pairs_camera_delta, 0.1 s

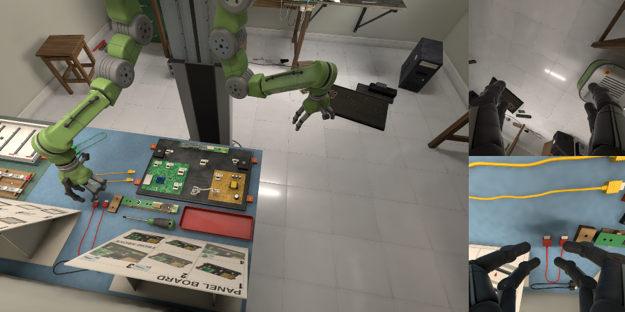R -534 146 817, -1 75 67, 100 -1 2, 44, tips 18 -30 130, 18 30 131, -18 19 146, -18 -19 147. L 330 -154 925, 22 41 88, -95 31 9, 126, tips 18 74 147, 18 -74 147, -18 -74 147, -18 74 147. Base. Camera 825, 1 -55 -83

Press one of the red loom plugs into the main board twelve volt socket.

R: position x=+0 y=+0 z=+0 rotation rx=+0.0 ry=-0.1 rz=-0.1 grip=-1 thumb thumb_x=+0 thumb_y=+0 thumb_z=+0 index index_x=+0 index_y=-1 index_z=-1 middle middle_x=+0 middle_y=+0 middle_z=-1 ring ring_x=+0 ring_y=+0 ring_z=+0 | L: position x=+0 y=+0 z=+0 | base forward=+0 left=+0 turn_left=+0.0
